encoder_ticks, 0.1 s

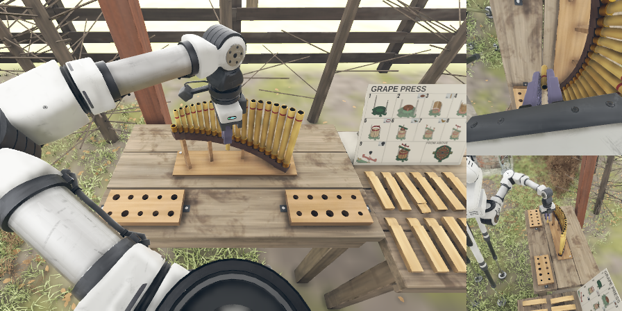R joints -64 111 80 117 68 89 -158, 657 16 238, 1 0 -100, 97 25 1, 11. Torso joints 602. Base. Head 0 49. Camera 248 0 630, 66 0 -75, 0 -100 0
1314,3307,2962,3375,2817,3056,245,11,602,0,0,2048,2046,2603

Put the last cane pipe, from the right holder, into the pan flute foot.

1267,3317,2959,3309,2806,3080,270,0,602,0,0,2048,2046,2603
